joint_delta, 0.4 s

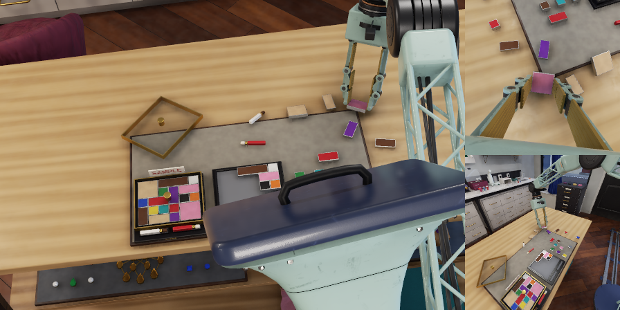R joints 5 70 53 9 82 20, 933 -29 839, -40 19 -89, 47 88 -3, 51. Torso joints 155. Base. Camera -291 300 2301, 60 1 -80, -9 -99 -8

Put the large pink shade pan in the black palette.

R500497502500501500496 B500500500
